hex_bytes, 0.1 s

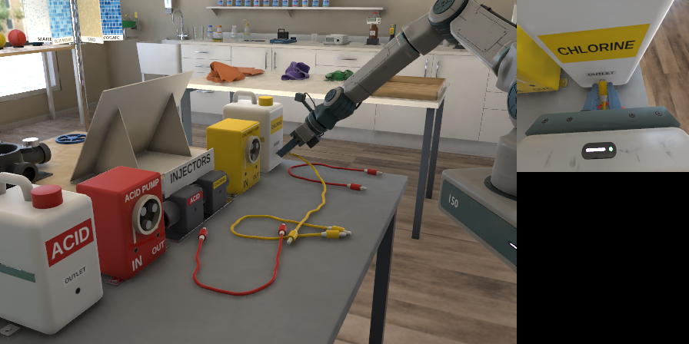R 74 415 1367, -66 70 29, 41 1 91, 15. Base. Camera 472, 0 33 94, 100 0 0

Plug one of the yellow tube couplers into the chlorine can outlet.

817804819800800800FF97FD8007FC
